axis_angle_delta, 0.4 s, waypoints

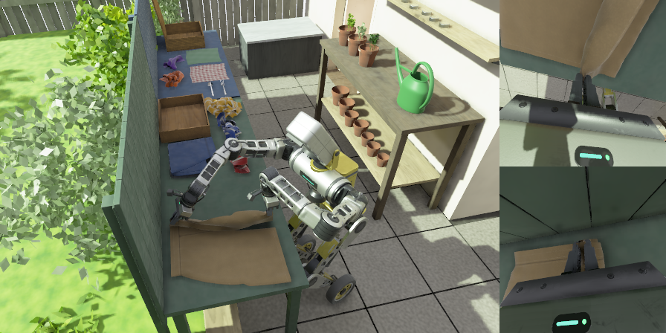R 698 -216 892, 58 -20 -79, -33 -94 0, 8. L 354 33 960, 0 0 -100, -34 -94 0, 4. Base. Camera 951 843 2112, -40 -63 -66, -83 55 -3

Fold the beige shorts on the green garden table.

right position: -1.9 -5.2 0.0; rotation: 0.01 -0.02 -1.00 4.6; gripper: 0.7
left position: 0.2 -2.7 0.0; rotation: -0.07 -0.04 -1.00 4.4; gripper: 0.0
base: 0.0 0.0 4.2
